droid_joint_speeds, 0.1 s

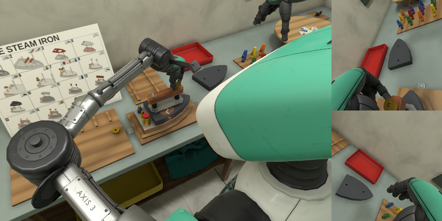R joints 108 101 -52 123 92 -96 32, 381 -416 303, 0 0 -100, 98 -20 0, 96, tips 15 -12 123, 21 106 124, 4 106 125, -13 107 122, -28 104 102. L joints 111 17 -90 93 88 -53 15, 501 -139 150, 3 -4 -100, -43 90 -5, 9, tips 13 -31 124, 16 -64 125, 7 -45 63, -10 -41 57, -22 -42 51. Torso joints 171. Base. Camera 73 240 655, 53 -40 -75, -63 -78 -2

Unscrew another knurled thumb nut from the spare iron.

[-0.03, 0.02, -0.04, 0.02, -0.02, 0.05, 0.00, 0.00, 0.000, 0.000, 0.000, 0.000, 0.000, 0.000, 0.000, 0.000, 0.000, 0.000, 0.000, 0.000, 0.000, 0.000, 0.000, -0.19, -0.32, 0.22, 0.23, -1.38, -1.22, 2.55, 1.00, 0.000, 0.000, 0.000, 0.000, 0.000, 0.000, 0.000, 0.000, 0.000, 0.000, 0.000, 0.000, 0.000, 0.000, 0.000, 0.012, 0.000, 0.000, 0.00]
